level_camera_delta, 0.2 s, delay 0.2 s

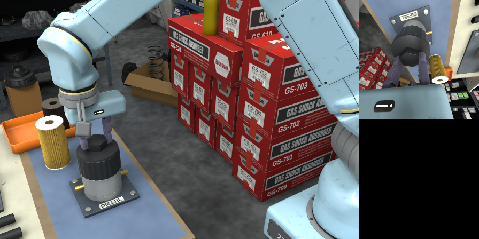R -176 392 562, 0 100 0, -88 0 -48, 35. Base. Camera 524, 0 52 85, 100 0 0

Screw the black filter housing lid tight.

R500502514500611500465 B500500500
